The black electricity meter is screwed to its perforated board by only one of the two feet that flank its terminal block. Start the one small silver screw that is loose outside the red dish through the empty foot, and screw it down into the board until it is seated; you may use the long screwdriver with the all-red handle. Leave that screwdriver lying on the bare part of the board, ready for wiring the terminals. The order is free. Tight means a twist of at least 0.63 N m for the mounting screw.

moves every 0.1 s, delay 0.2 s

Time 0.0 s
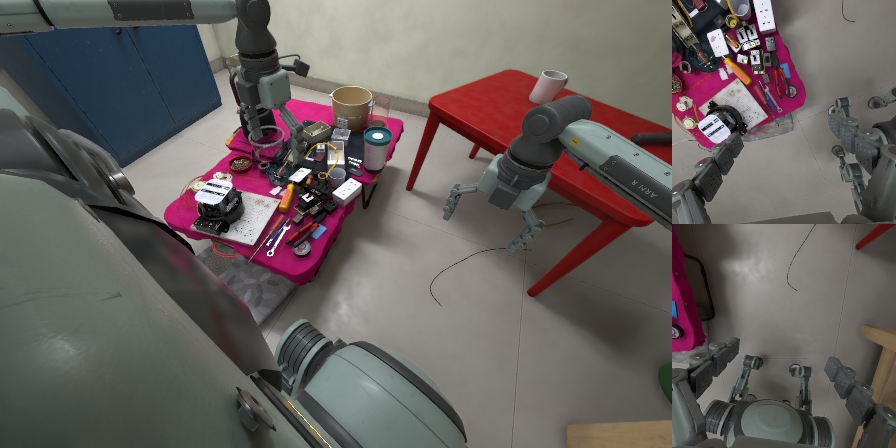C552 R570608330500600500578500437116e606553253 L467588371500600500578500438116e395519326

hold
R500502500 L500502500
R500508500e500508500 L500508500e500508500
R500516500e500517500 L500516500e500517500
R500523500e500522500 L500522500e500521500
R500526500e500523500 L500526500e501520500
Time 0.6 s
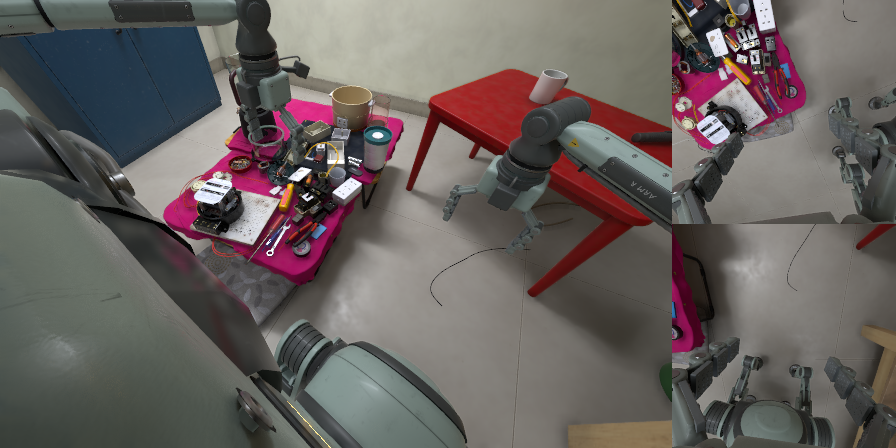C552 R570609330500600500578500437116e606553253 L466589371500600500578500438116e395519326

R500525500e500523500 L500525500e500521500
R500523500e500522500 L500523500e500522500
R500520500e500521500 L501521500e500522500
R500520500e500521500 L500520500e500521500
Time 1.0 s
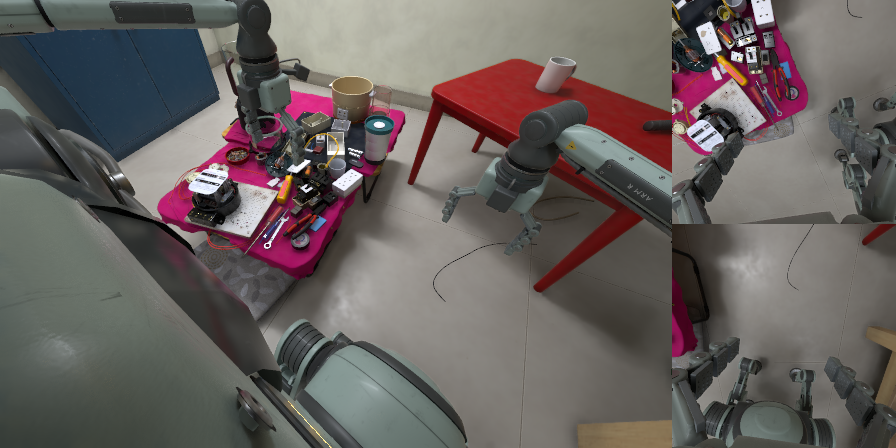C551 R572608328500600500577500437116e607551251 L469588370500600500578500437116e397516325

R500521500e500521500 L500521500e500521500
R500521500e500521500 L500521500e500521500
R500517500e500519500 L500518500e500521500
R500510500e501514501 L500510500e499518500
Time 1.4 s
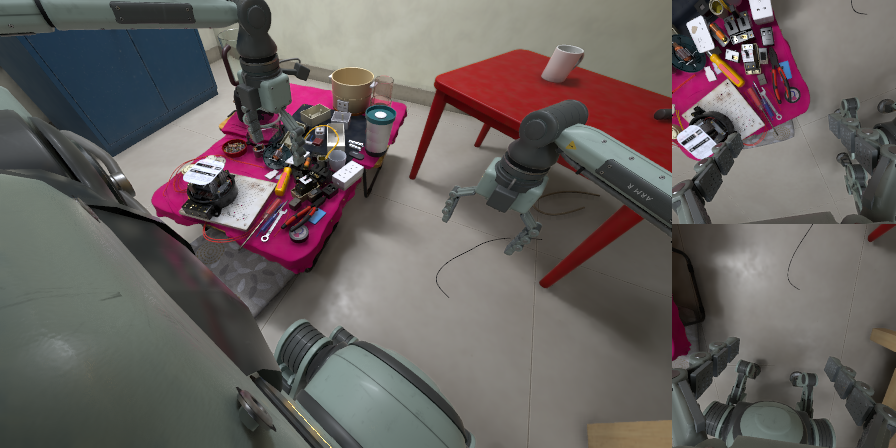C552 R572611330500600500578500437116e608554252 L469591370500600500578500437116e397519325

hold
hold
hold
hold
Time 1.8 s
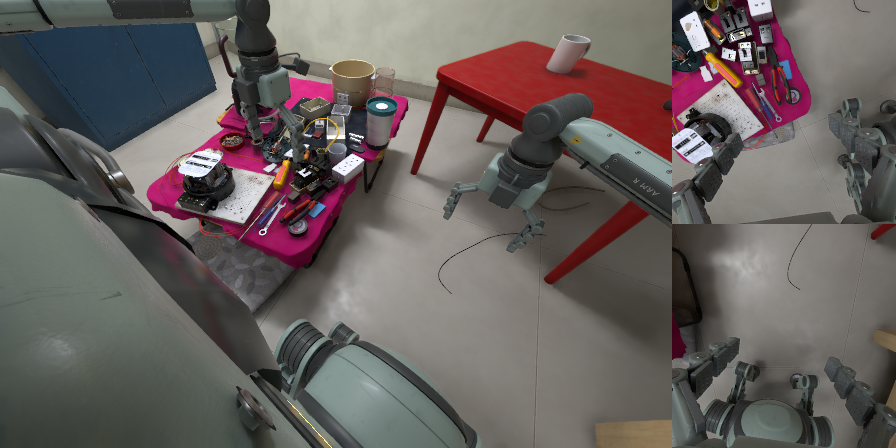C551 R572607331500600500578500437116e608552254 L469587372500600500578500437116e397518327

hold
L496501501500497500460
L494503501500494499460e496555495
L491507502499489498460e496561491
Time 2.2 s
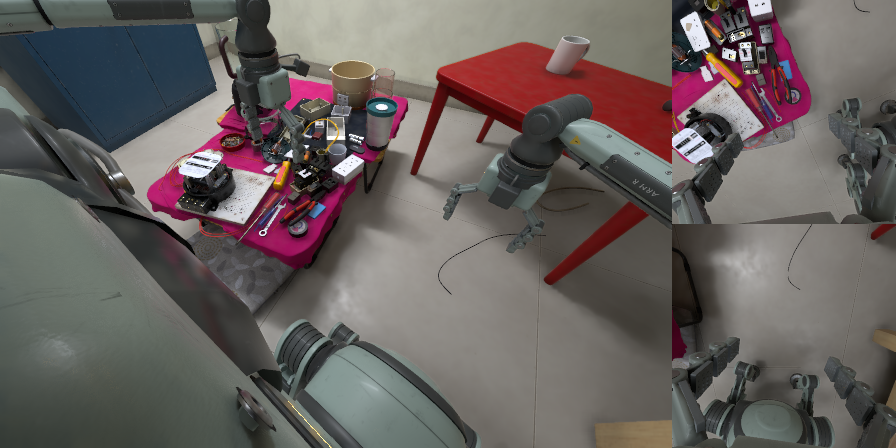C551 R572607331500600500578500437116e608553254 L468587372500600500578500438116e397518327

L484510502499483499460e497550487
L477512503499477499460e497543483
L473515504499472498460e495537479
L471517504498469498460e492523479
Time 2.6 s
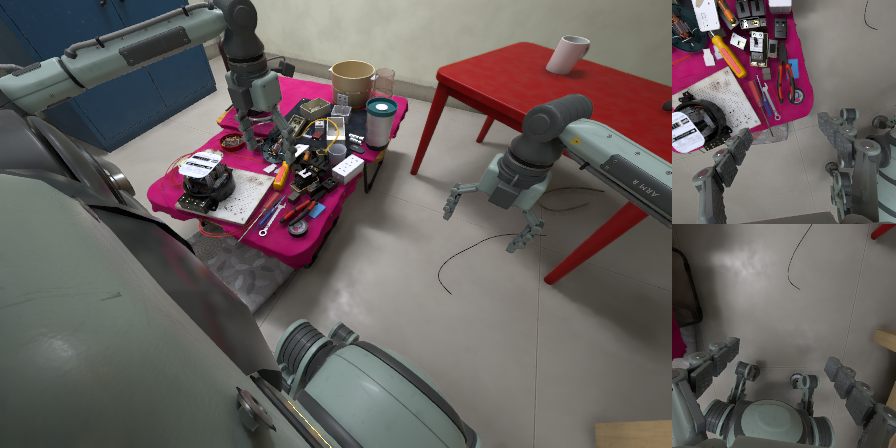C551 R572607331500600500578500437116e608553254 L463590373503600500589497455087e395541323

L471516504498469498460e493518480
L470515505497469498460e495518481
L470516505497469498460e493510482
L471516504497469499470e493507483
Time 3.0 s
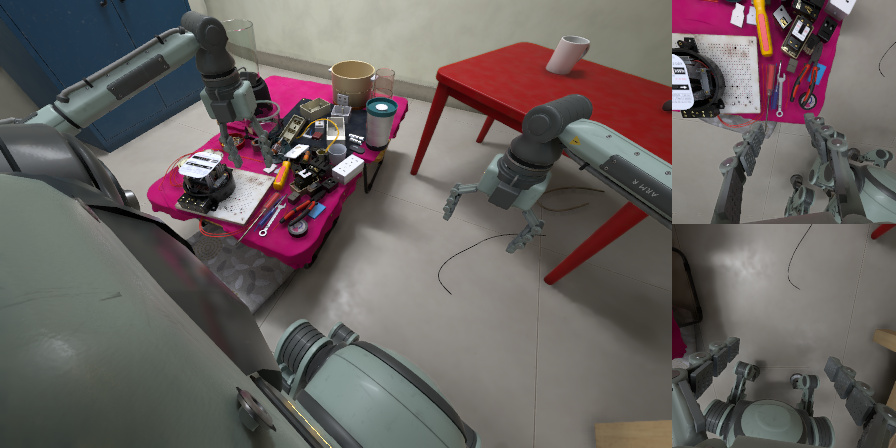C551 R572607331500600500578500437116e608553254 L451597375507600499600493499054e392554314

L471516505497469499500e497512484
L471516505496469498500e500515486
L471516504496469498500e500514487
L471516505496469498500
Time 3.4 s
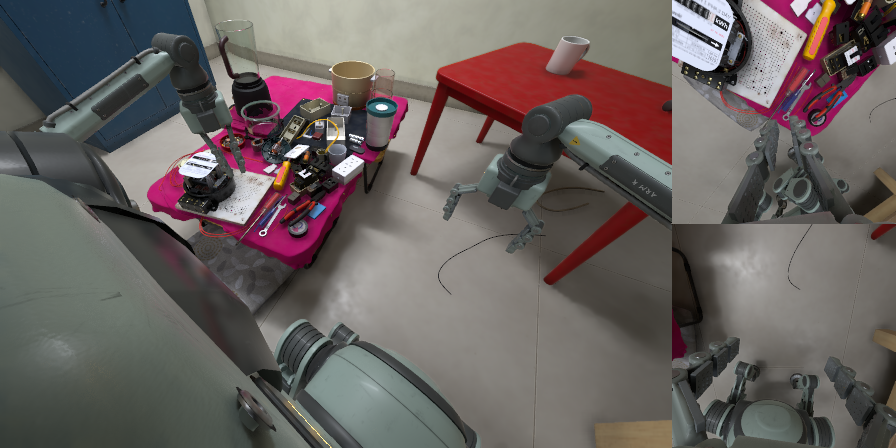C551 R567608331500600500577500436116e602553254 L433605378512599498589491545017e386560308

L471516505495469498500
L471515505494470498500
L472516504495470499500
L476518504495473499500
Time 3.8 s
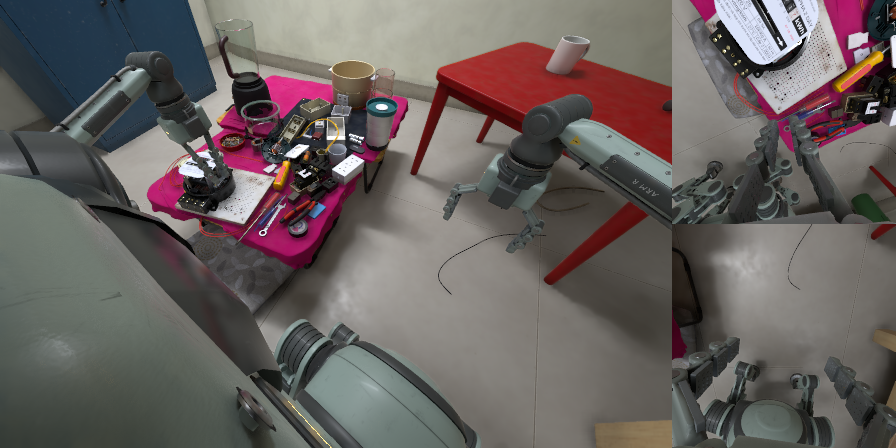C551 R572607331500600500578500437116e608553254 L425611379517599497557493582017e391566300

L480520504496478499500
L487522502497483500500
L493524501498488500500
L498522501499494500500
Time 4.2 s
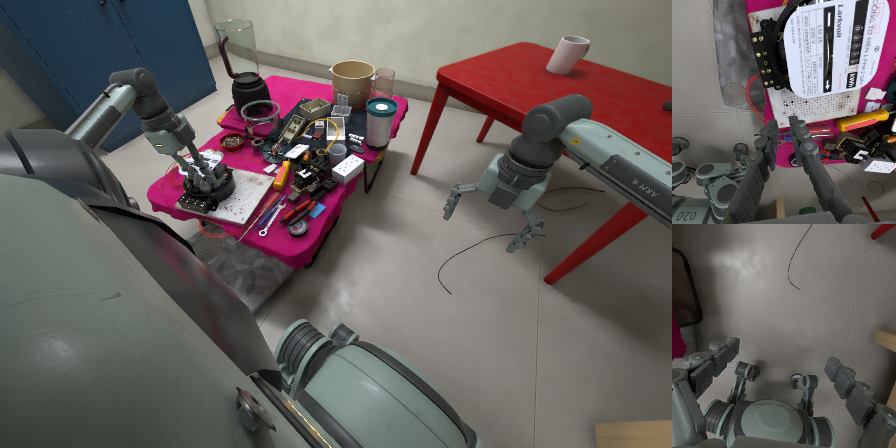C551 R572607331500600500578500437116e608553254 L415619380520598497522499597017e392570299

L502520500
L503514499e501502498
L502509499e499500498
hold
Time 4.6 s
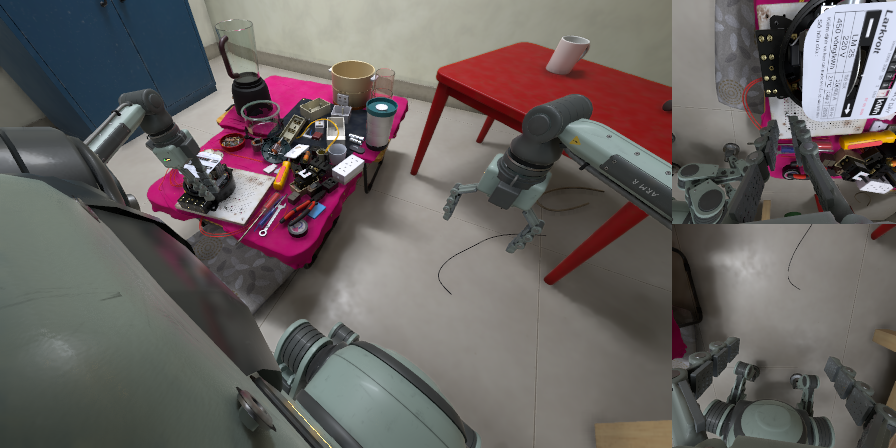C551 R572607331500600500578500437116e608553254 L414628380521598497514500599017e394573298

L500501500
hold
hold
L501502501
L501505501
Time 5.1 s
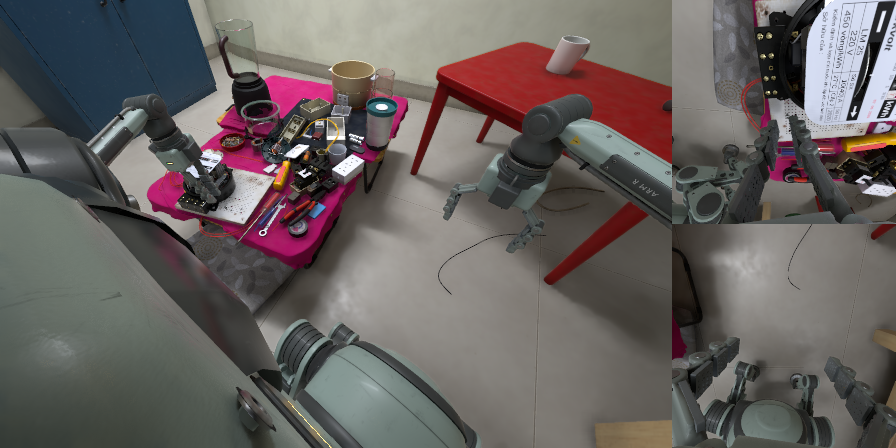C551 R572607331500600500578500437116e608553254 L414630380521598497514500599017e394573297

L501509501
L502512502
L503514502
L503514502
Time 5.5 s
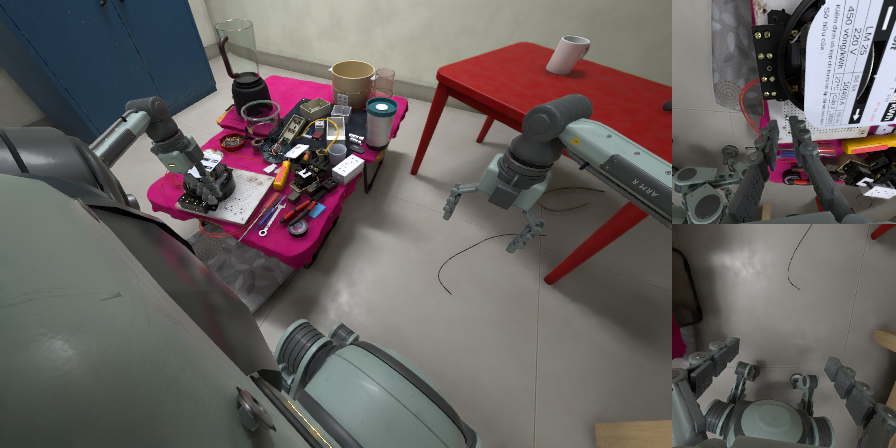C551 R572607331500600500578500437116e608553254 L415632381521598497515500599017e395573298

L503512501
L502510500
L502508500
L502507500
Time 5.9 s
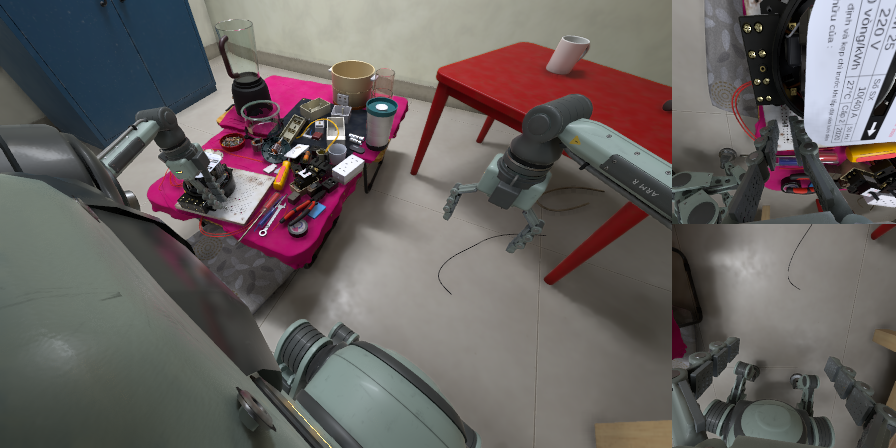C551 R572607331500600500578500437116e608553254 L416638381521598497515500599017e396575299

L501505500
L500503500
hold
hold
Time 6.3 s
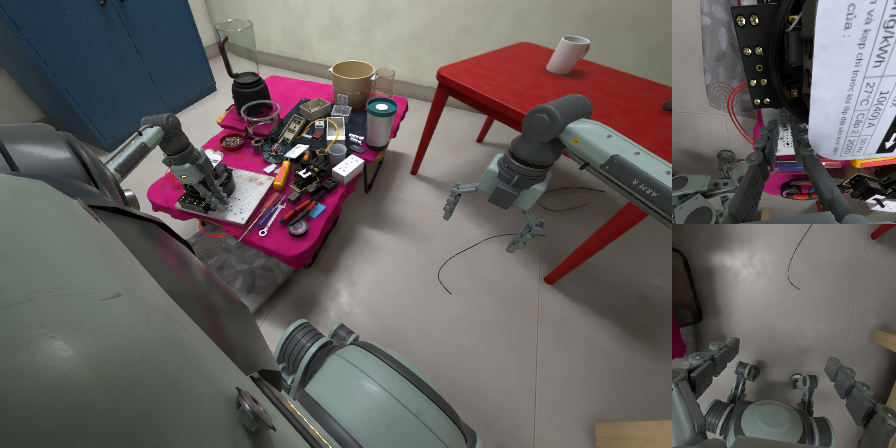C551 R572607331500600500578500437116e608553254 L417641381521598497514500599017e397576299

L500500500500500500483
hold
hold
hold
hold
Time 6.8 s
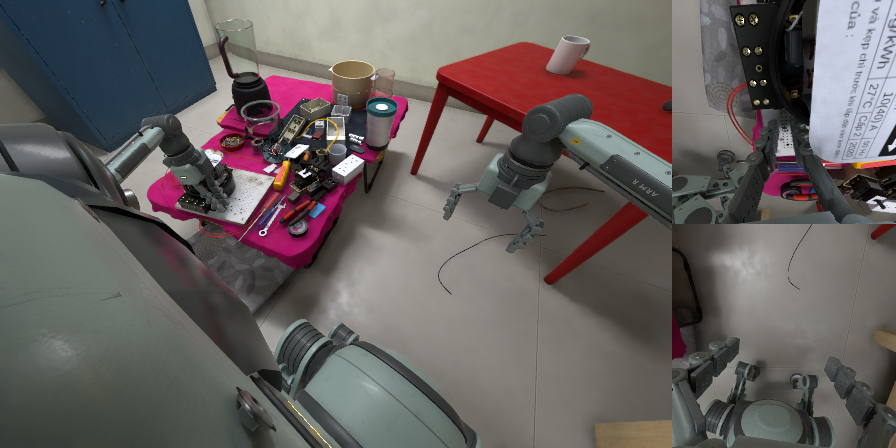C551 R572607331500600500578500437116e608553254 L417641381521598497515500599016e397576299

hold
hold
hold
L500497499
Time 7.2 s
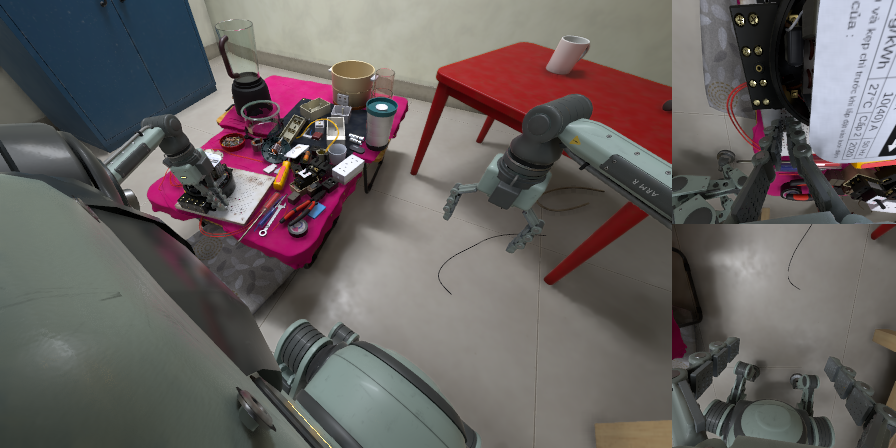C551 R572607331500600500578500437116e608553254 L417641381521598497514500599006e397576299

L499494499
L497487497
L494480495
L486476494
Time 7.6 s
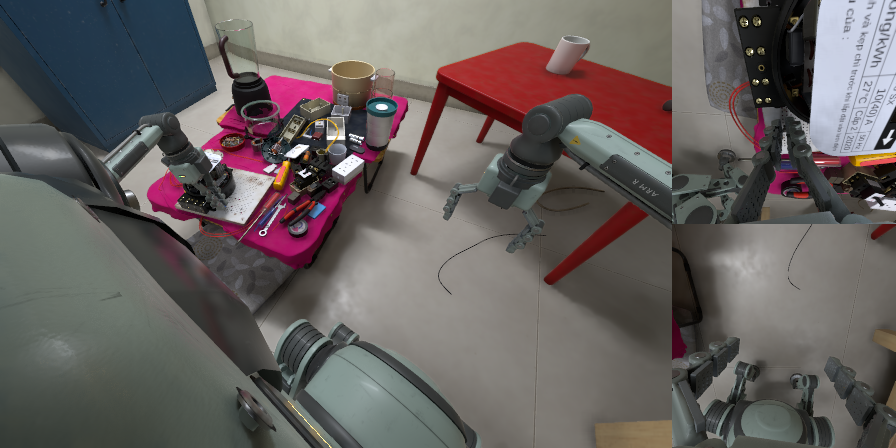C551 R572607331500600500578500437116e608553254 L416639381521598497514500599006e397576298

L478476493
L469480495
L463486499
L459492504
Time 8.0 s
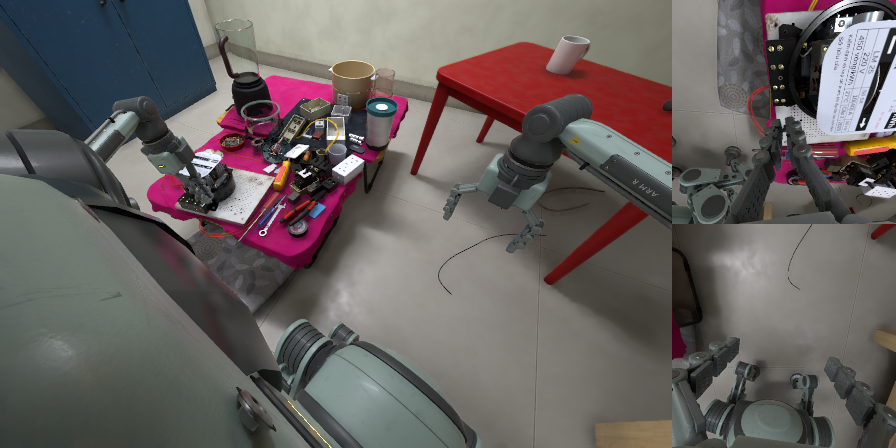C551 R572607331500600500578500437116e608553254 L409629378521598497514499599006e393573295

L457497509
L460502512e498484516
L466505515e500484519
L475508515
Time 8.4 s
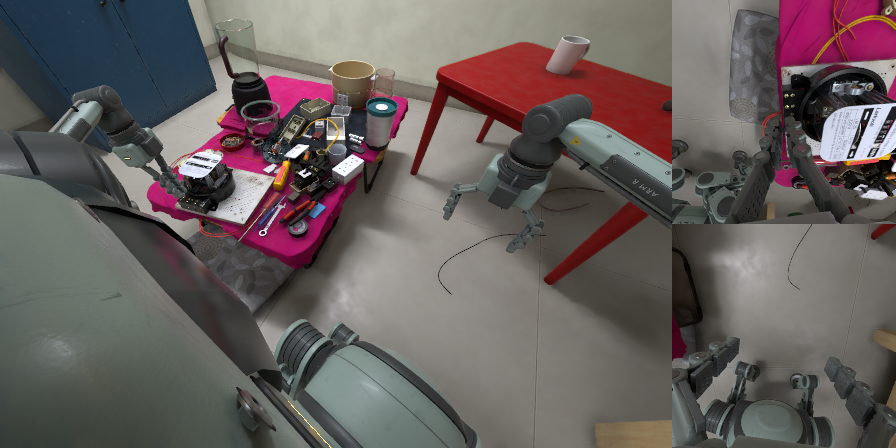C551 R572607331500600500578500437116e608553254 L391626380522598497514500599006e391568297

L482509513
L489507510
L494504507
L497502504
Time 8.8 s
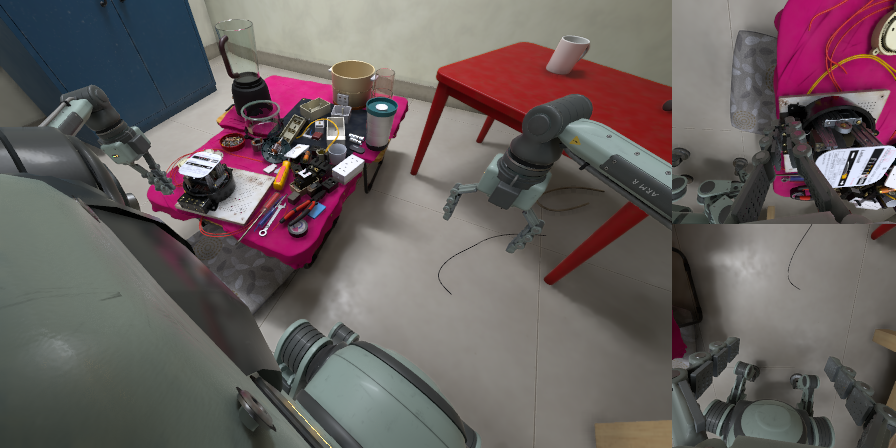C551 R572607331500600500578500437116e608553254 L381629386521598496515500599006e392563306

hold
hold
hold
L501502500
L502505501
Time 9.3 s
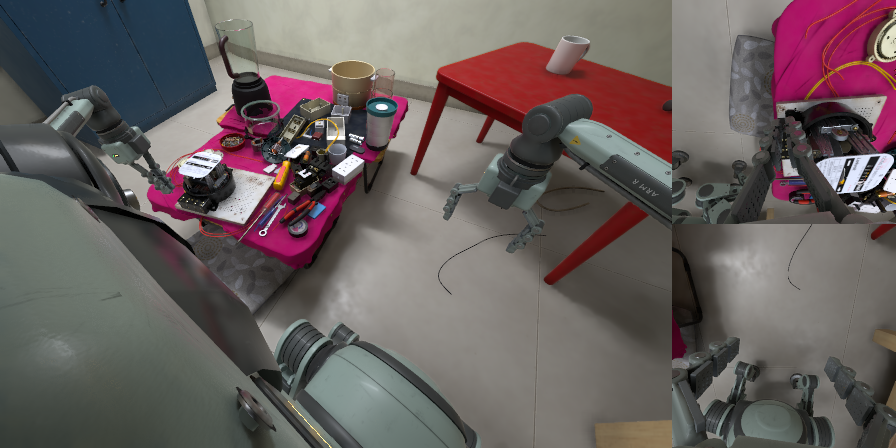C551 R572607331500600500578500437116e608553254 L380630388521598497515500599006e393562309

L503509503
L504511504
L504512505
L503512504
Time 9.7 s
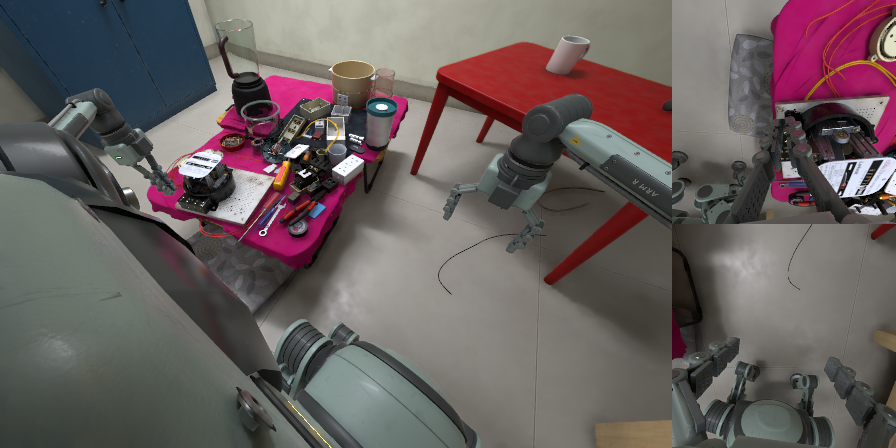C551 R572607331500600500578500437116e608553254 L381632388521598497514500599006e394562310

L503511503
L502509501
L501506501
L500505500
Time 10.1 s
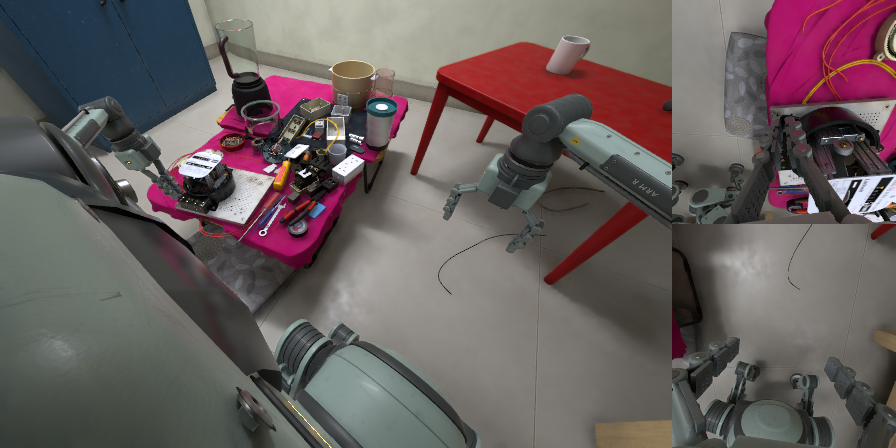C551 R572607331500600500578500437116e608553254 L382637390521598497515500599006e397564312

L500503500
L500502500
hold
hold
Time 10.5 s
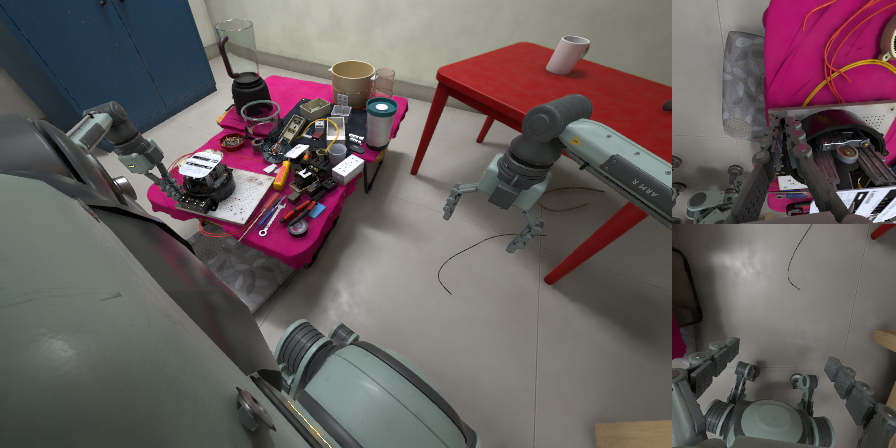C551 R572607331500600500578500437116e608553254 L382640390521598497514500599006e397565313

hold
L500500500500499500500
hold
L500501500
hold
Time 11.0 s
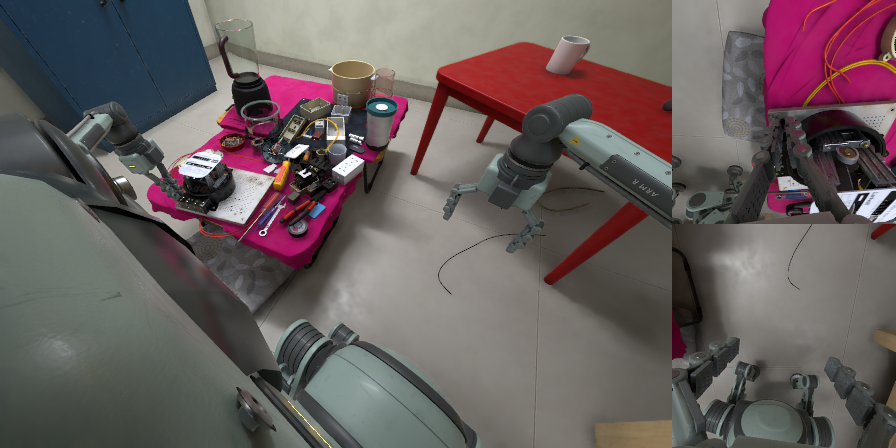C551 R572607331500600500578500437116e608553254 L382640390521598497514500599006e398565313

L500502500
hold
hold
hold
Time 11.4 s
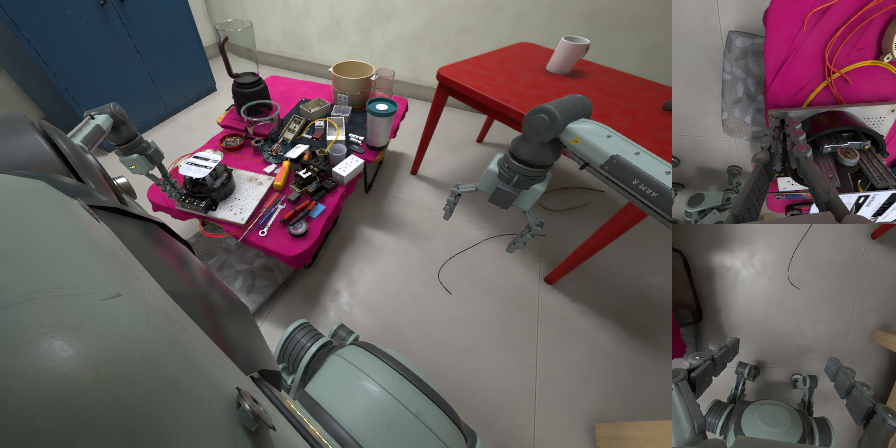C551 R572607331500600500578500437116e608553254 L382640390521598497514500599006e398565313

hold
L500501501
L500502501
L500502500
L500502500
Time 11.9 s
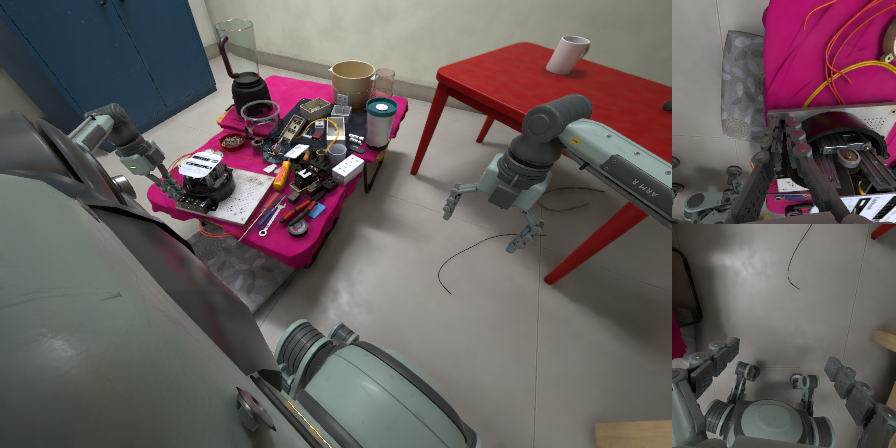C551 R572607331500600500578500437116e608553254 L382641390521598497514500599006e398565313

L500502500
L500502500
hold
hold
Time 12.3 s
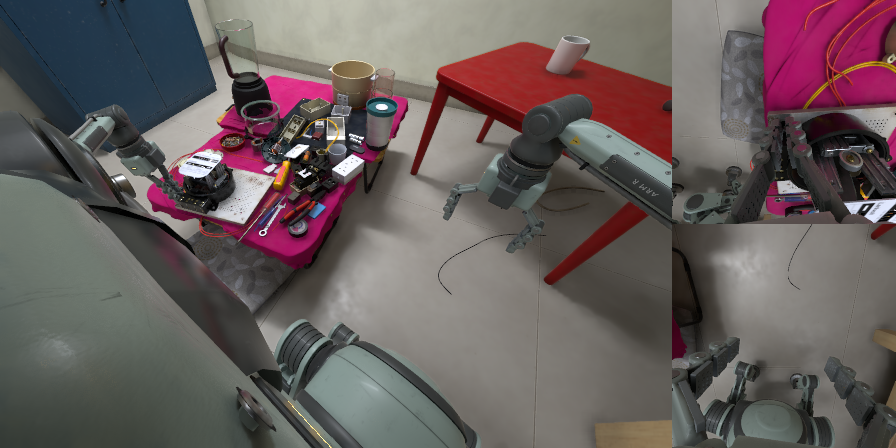C551 R572607331500600500578500437116e608553254 L382642390521598497514500599006e398565313

hold
L500499500500500500510
L500499500500500500506
hold
hold
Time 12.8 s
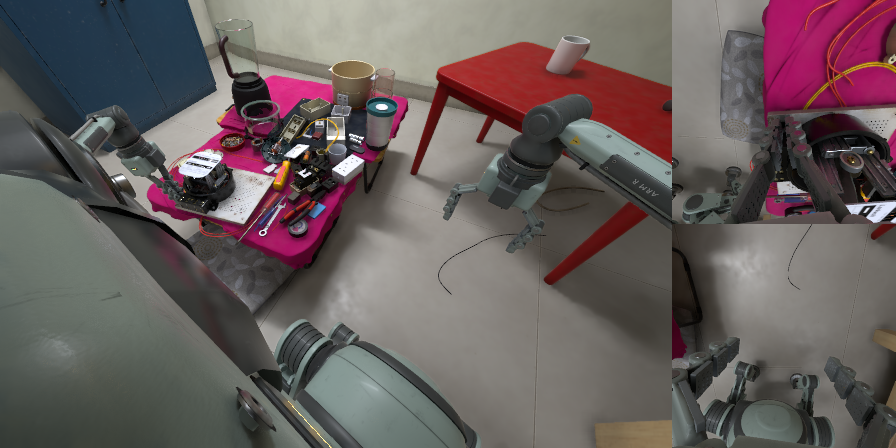C551 R572607331500600500578500437116e608553254 L382642390521598497513500599006e398565313

hold
L500499500
L499497500
L498495500
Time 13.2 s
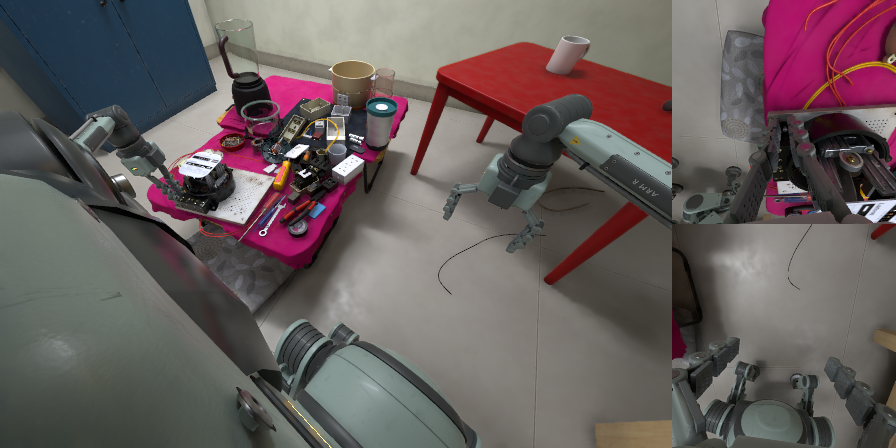C551 R572607331500600500578500437116e608553254 L382642390521598497513500599012e398565313

L498494500
L497492500
L494488500
L491484499
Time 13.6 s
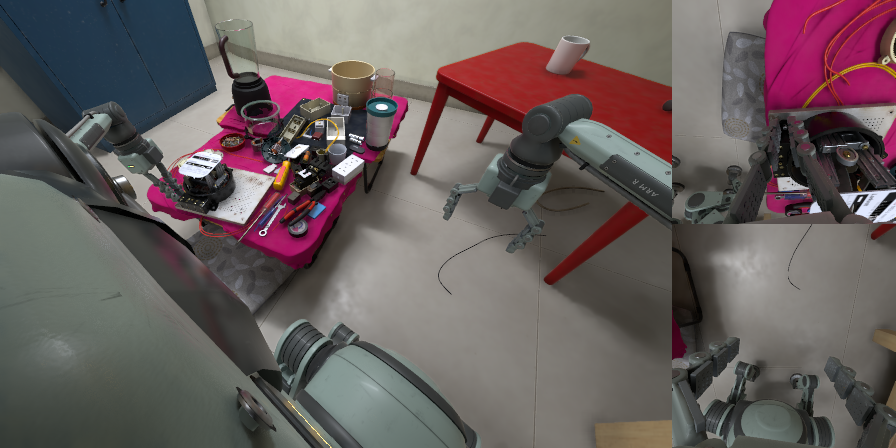C551 R572607331500600500578500437116e608553254 L381639390521598497513500599012e398565313

L490482499
L489481500
L491484500
L494490499
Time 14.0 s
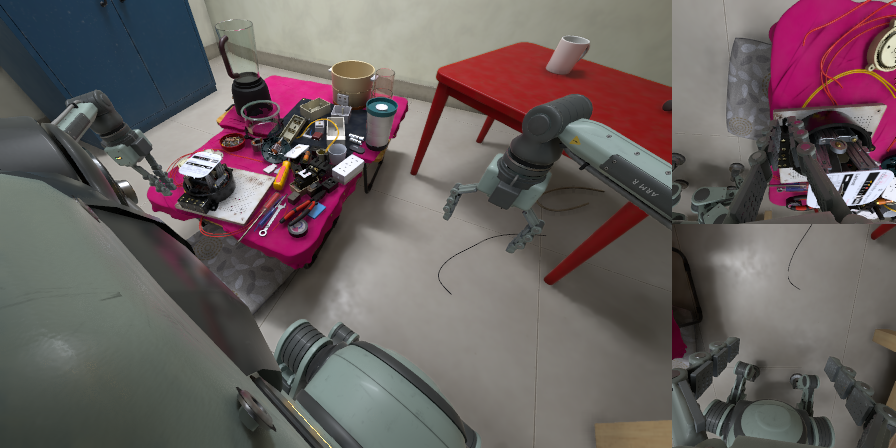C551 R572607331500600500578500437116e608553254 L377632390521598497513500599012e396562313

L496495500
L499497500
hold
hold
